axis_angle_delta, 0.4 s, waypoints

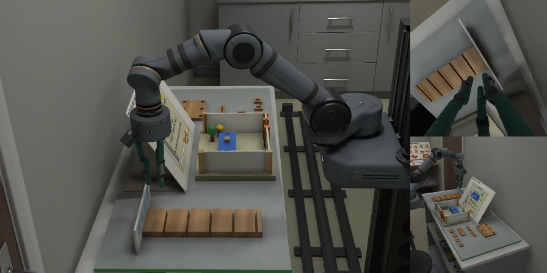R 597 196 139, -1 0 -100, 98 20 -1, 28. Base. Camera 342 1436 958, 9 -87 -48, -100 -8 -4

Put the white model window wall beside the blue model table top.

position: 3.5 3.3 -1.9; rotation: 0.04 -0.04 -1.00 9.8
base: 0.0 -0.1 0.0
